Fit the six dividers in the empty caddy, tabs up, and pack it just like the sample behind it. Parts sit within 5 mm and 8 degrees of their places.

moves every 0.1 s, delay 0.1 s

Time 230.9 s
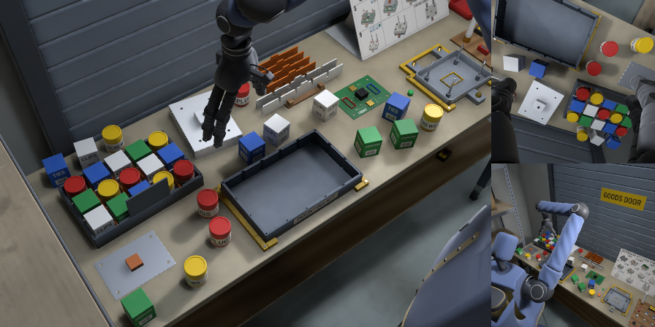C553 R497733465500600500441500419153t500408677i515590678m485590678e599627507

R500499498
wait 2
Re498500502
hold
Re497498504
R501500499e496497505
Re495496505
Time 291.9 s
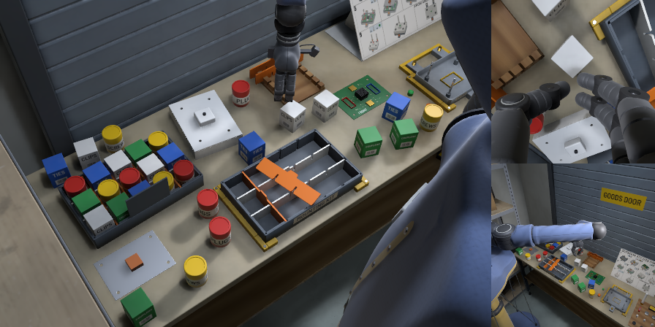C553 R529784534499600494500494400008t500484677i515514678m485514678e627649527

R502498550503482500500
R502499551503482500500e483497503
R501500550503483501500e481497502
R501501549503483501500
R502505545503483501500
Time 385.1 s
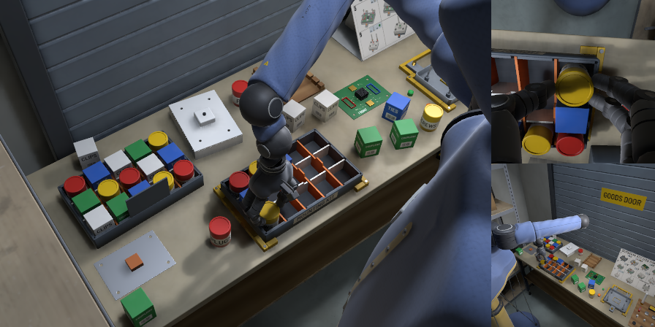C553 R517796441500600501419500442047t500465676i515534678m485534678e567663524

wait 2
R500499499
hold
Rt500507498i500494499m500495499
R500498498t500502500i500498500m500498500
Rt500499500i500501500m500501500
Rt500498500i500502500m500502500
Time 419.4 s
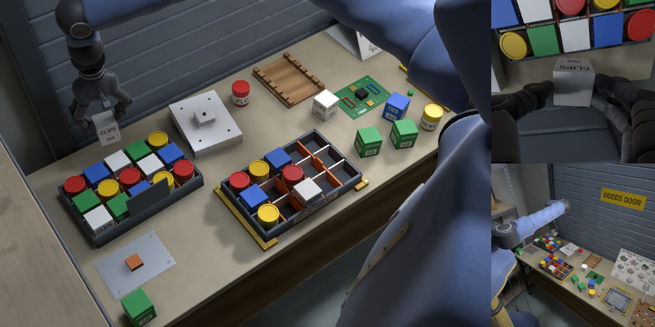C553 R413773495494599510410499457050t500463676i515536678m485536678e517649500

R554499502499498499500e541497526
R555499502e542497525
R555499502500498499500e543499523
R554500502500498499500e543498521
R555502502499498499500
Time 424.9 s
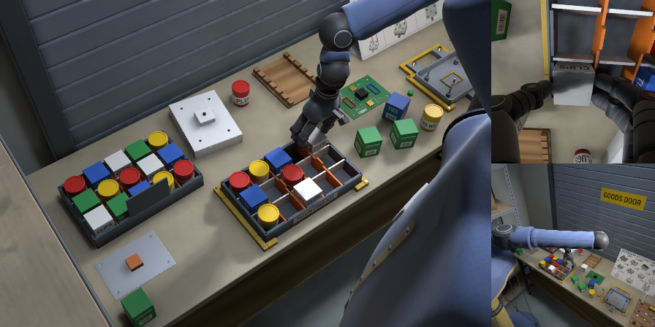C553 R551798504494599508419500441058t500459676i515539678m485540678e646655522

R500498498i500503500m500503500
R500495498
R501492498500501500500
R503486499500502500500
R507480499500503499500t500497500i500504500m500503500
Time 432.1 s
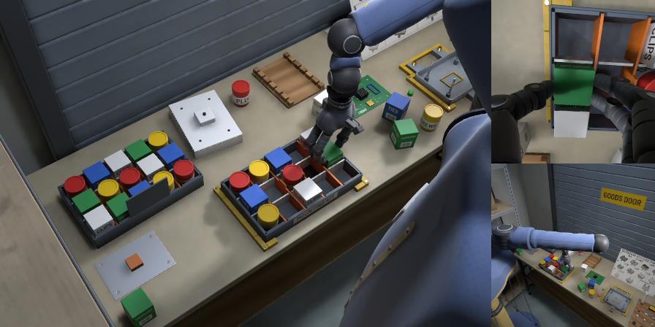C553 R560797491499600499419499442050t500464676i515536678m485536678e650657521

R500497498t500507499i500494499m500494499
Rt500502500i500498500m500498500
Rt500499500i500501500m500501500
R500498499t500498500i500502500m500502500
Rt500497500i500504500m500504500
Rt500496500i500504500m500504500
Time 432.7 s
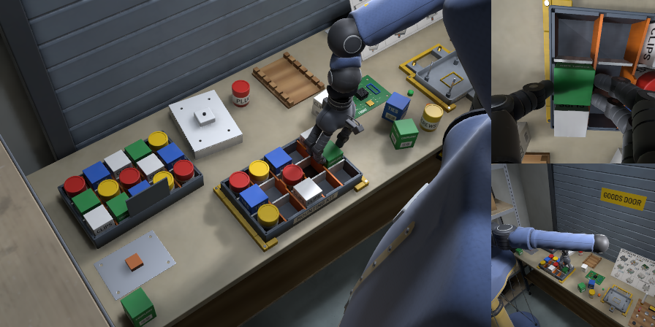C553 R560797491499600499419499441054t500462677i515538678m485538678e650657521

Rt500494500i500505500m500505500
hold
R500495498i500502500
R500491499
R498485501
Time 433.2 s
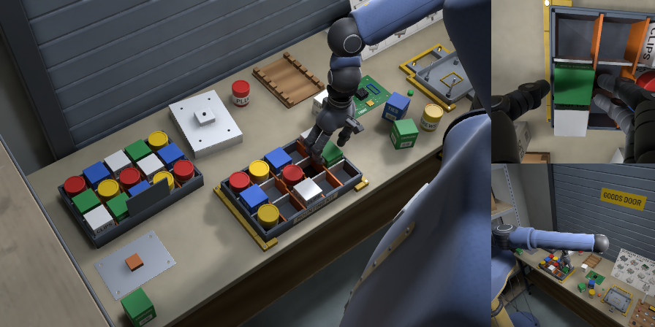C553 R560797491499600499419499441065t500456677i515543678m485543678e651657520

R495481504t500496500i500503500m500503500
R489478510
R483479516t500497500i500503500m500503500
R476483524
R471487529e480496507
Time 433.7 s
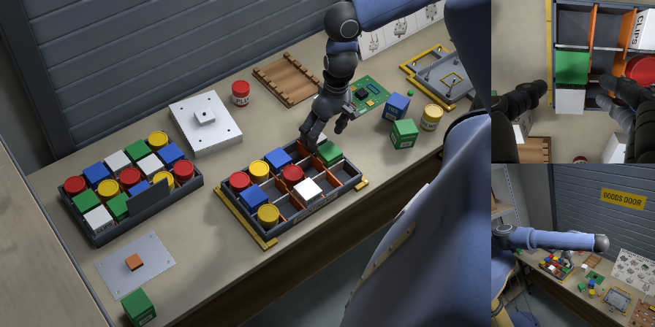C553 R556787496499600499419499442071t500452677i515545678m485546678e651655520

R466492534e472494509
R464496536
R463498536
R464498536
R464497536
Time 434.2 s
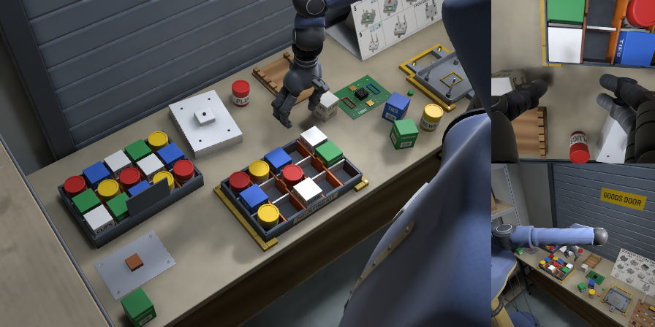C553 R537784515499600499419499442072t500452677i515546678m485546678e636653525

R465498537e463498507
R464498537502500500500
R463499536
R464502535
R466505534e458503503
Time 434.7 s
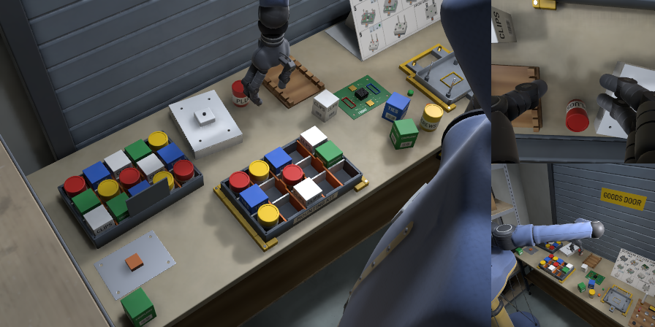C553 R517784536500600499419499442072t500452677i515546678m485546678e616652528

R470508531
R474511526
R481513519
R487512512
R493508506
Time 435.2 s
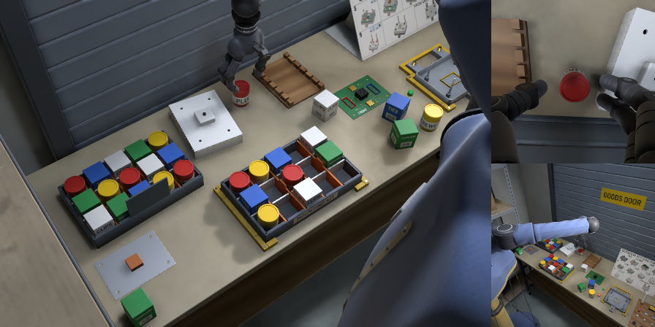C553 R502790552500600499419500442072t500452677i515546678m485546678e597655529

R497505502
hold
R501499499
hold
hold
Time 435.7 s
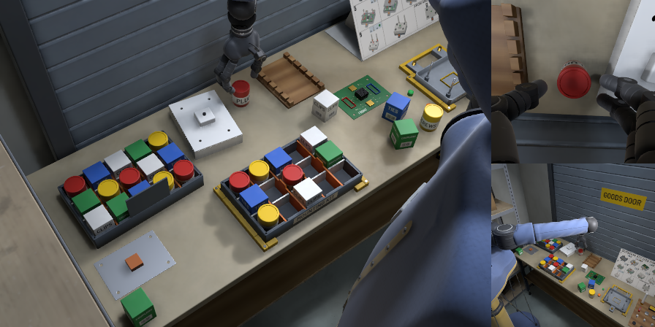C553 R500793554500600500419500442072t500452677i515546678m485546678e594657529

hold
R500501498t500504500i500497500m500497500
R500503498t500503500
R500504499t500504500
R500503499t500501500i500499500m500499500
R501503498i500499500m500499500
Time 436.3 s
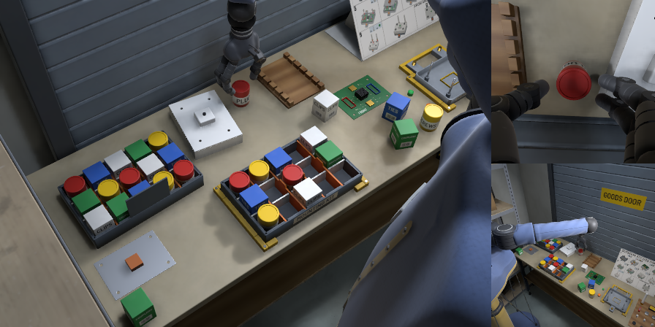C553 R500795554500600500419500442067t500455677i515544678m485544678e594657529

R501504498
R500504499
R500504499t500505500i500495500m500495500
R500503498t500512500i500488500m500488500
R500503498t500512500i500488500m500488500
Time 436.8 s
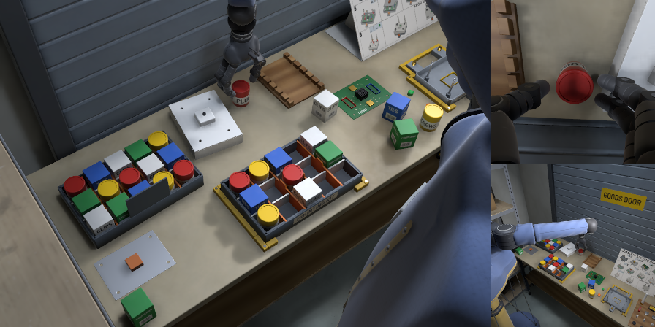C553 R500798554500600500419500442064t500456677i515542678m485543678e593659528

Rt500502500i500499500m500498500
Rt500504499i500498499m500497499
Rt500508497i500495498m500494498
Rt500510497i500492498m500492498
Rt500510498i500492499
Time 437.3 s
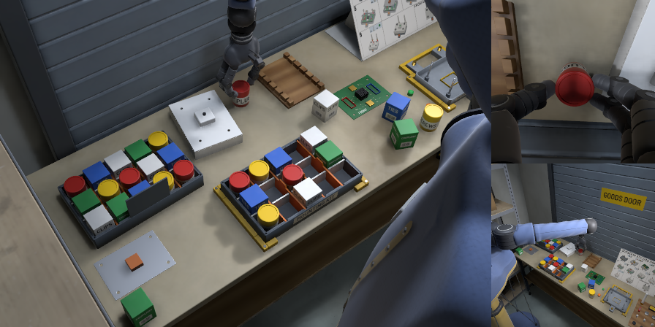C553 R500799554500600500419500442047t500465676i515534677m485535678e593660528

Rm500492498
R501497498
R501494498
R500489499e494496501
R500481499
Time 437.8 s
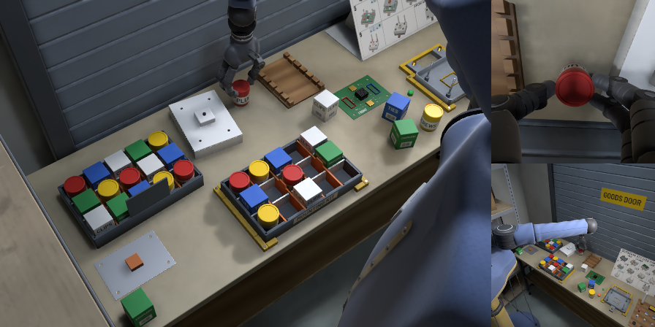C553 R500798554500600500419500442046t500465676i515534678m485534678e593659528

R501473498
R502463497
R505459494500501499500
R509461488
R515467481e519487500
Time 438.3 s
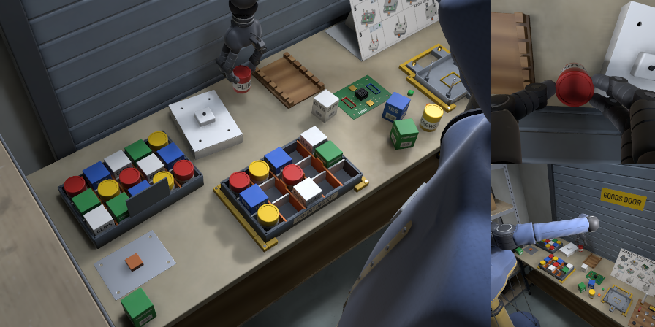C553 R501782553500600501418500442046t500465676i515534678m485534678e598652529

R522476474e525490500
R528485468e529496499
R533493463e533500498
R536497460
R538500458
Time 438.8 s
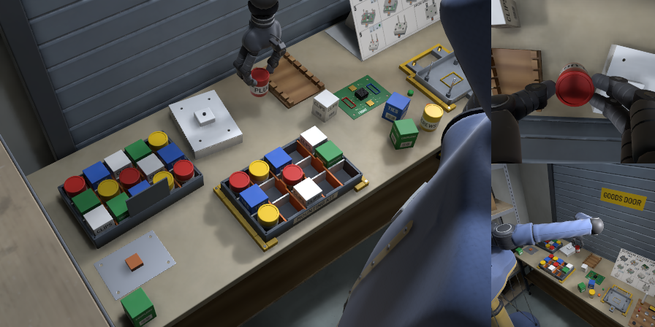C553 R515773537500600501418500442046t500465676i515534678m485534678e614648529

R538499458
R537499458
R537499458e533502494
R538499458
R538499458499500499500
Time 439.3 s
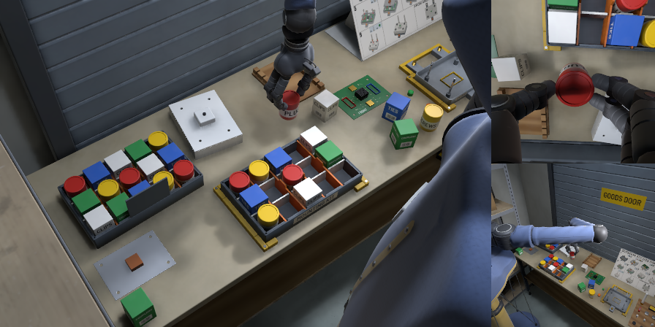C553 R535773515500600501418500442046t500465676i515534678m485534678e634650526

R537500458
R537500458
R537500458
R537501459
R534504462
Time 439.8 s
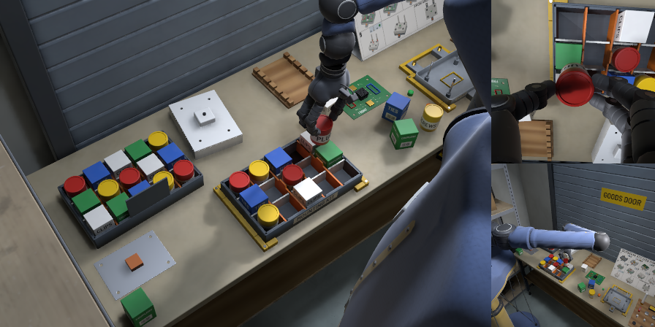C553 R556773493500600501418501442046t500465676i515534678m485534678e651652520

R530506466
R523507473
R518507480
R511505487
R505503492
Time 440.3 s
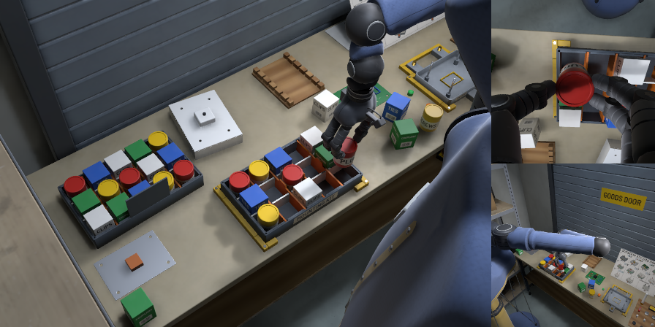C553 R569777479500600501418501442046t500465676i515534678m485534678e661654516

hold
R501499498
hold
hold
R500505499500500499500
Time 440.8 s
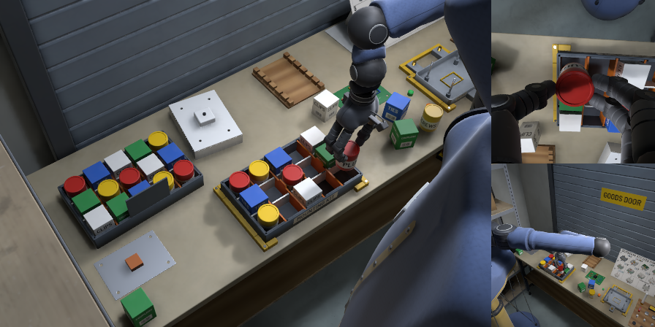C553 R570778478500600500418500442046t500465676i515534678m485534678e662654516

R500512499
R500517499
R501519499
R501520499
R501519499e496501502
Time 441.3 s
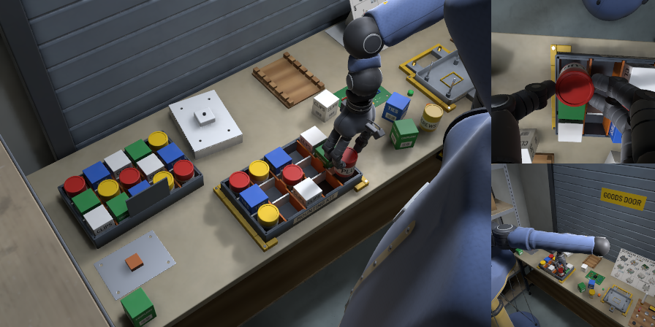C553 R570787478502600500418501442046t500465676i515534678m485534678e658656518

R500519499
R500519498
R501516498
R500509499
R500503499
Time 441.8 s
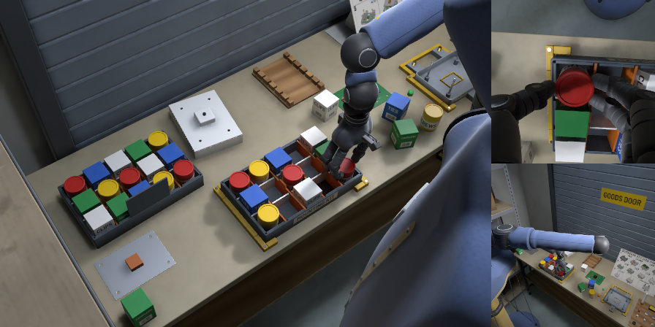C553 R570796478502600500418501442046t500465676i515534678m485534678e653657520

hold
hold
hold
R500498498t500505499i500496499m500496500
R500497498t500499500i500499500m500499500
Rt500498500i500502500m500502500
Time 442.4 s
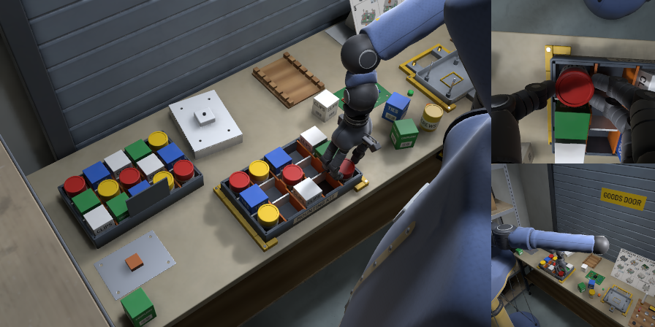C553 R570798478501600500418501442047t500465677i515534678m485534678e653658520

Rt500497500i500503500m500503500
Rt500497500i500504500m500504500
Rt500493500i500508500m500508500
Rt500493500m500506500
hold
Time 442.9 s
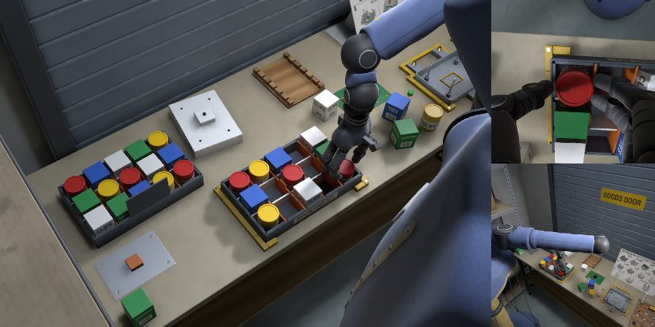C553 R570797478501600500418501442056t500460677i515539678m485539678e653657520

Rm500502500
hold
R500496499
R500492499500499500500
R501487499500497500500
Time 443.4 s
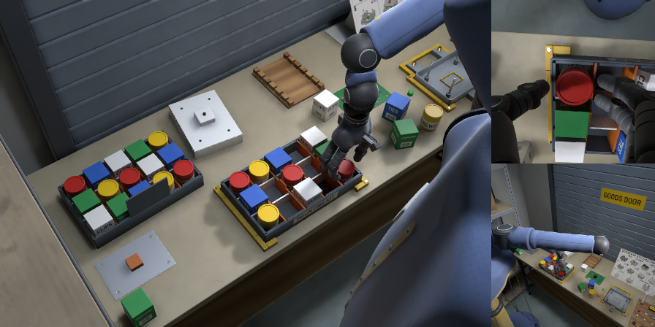C553 R570796478501600500419501442066t500455677i515543678m485543678e653657519

R503483499500495500500t500501500i500499500m500499500
R507479502500492500500
R510478507500490500500
R516481510500487500500
R521485513500484500500
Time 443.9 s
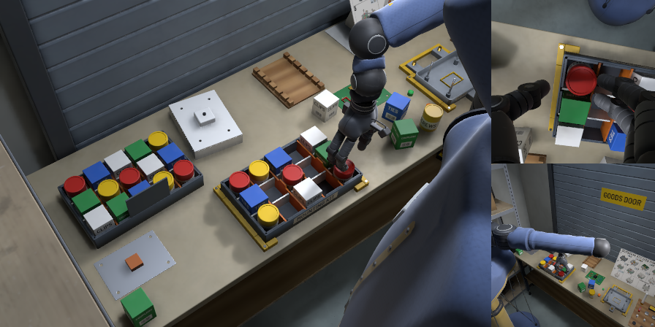C553 R573787480501600500428501431064t500456677i515543678m485543678e662655516

R525490517500483500500
R528495520501482500500e543500474
R530498521501482500500
R530499521500483500500
R531499522500483500500
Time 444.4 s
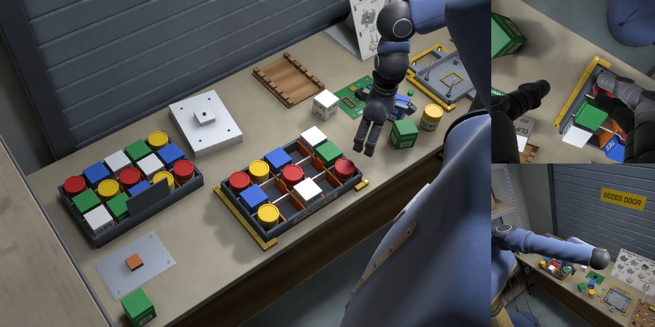C553 R588784491501600500454500411064t500456677i515543678m485543678e683654504

R530499522501482501500
R531500521501482500500e533500473
R531501521501482500500
R529503521501482500500
R528507519501483500500
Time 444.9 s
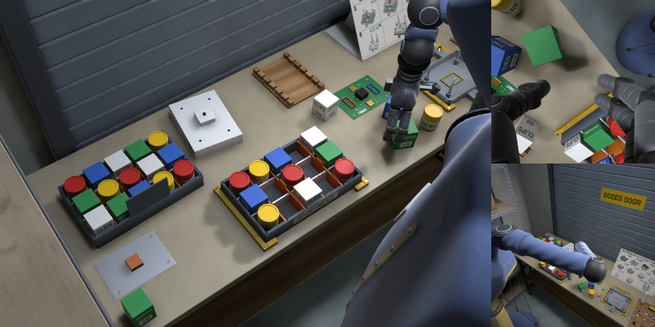C553 R605785504500600500486500401064t500456677i515542678m485543678e700653490

R524510517501484500500e513500486
R521511515501485500500e509502489
R516511511500488500500
R511511507500491500500
R506508503501494500500
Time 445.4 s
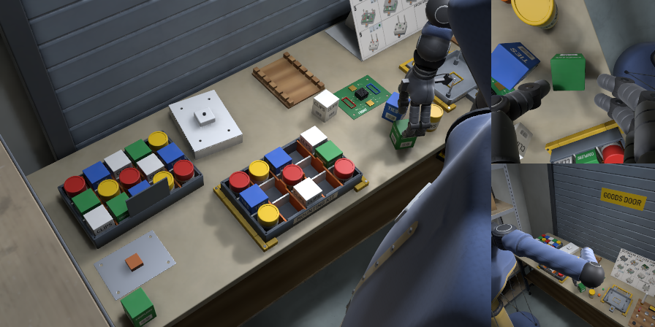C553 R616790512500600500511500401064t500456677i515542678m485543678e706653484

R503504501501496500500
R501501499
hold
hold
hold
R500500499t500499500i500501500m500501500
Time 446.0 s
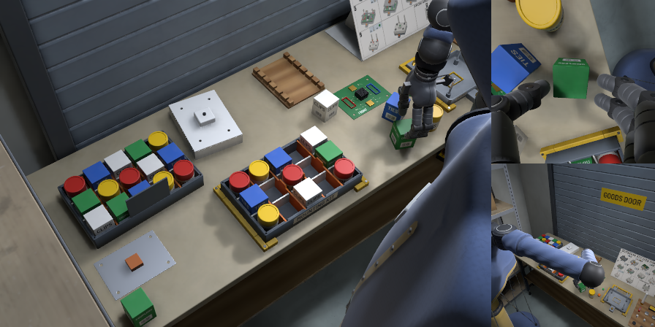C553 R617793513500600500518500402064t500456677i515542678m485543678e706652484

R500502500
R500503500500499500500
R500503500
R500503500
R500504499
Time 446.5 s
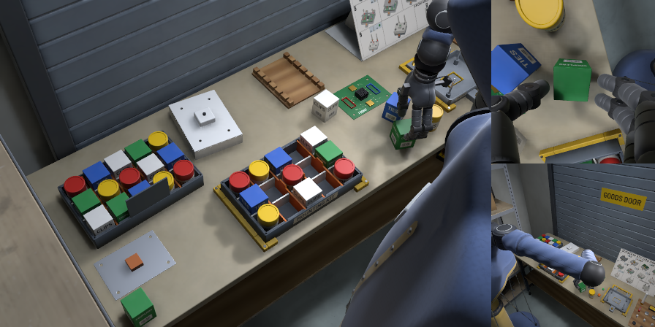C553 R617795513500600500519500402066t500455677i515543678m485543678e705652485

R500504499
R500504499
R500503499t500508500i500492500m500492500
R500503499t500512500i500488500m500488500
R500502499t500512500i500488500m500488500
